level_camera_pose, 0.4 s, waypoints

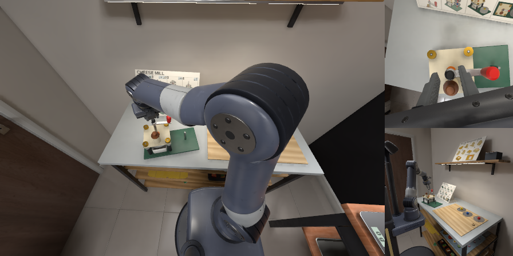R -187 439 412, -15 93 35, 92 0 40, 36. Base. Camera 680, 0 78 62, 100 0 0
R453610353485593535592500540036 B500500500

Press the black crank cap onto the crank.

R453609353485593534592500540036
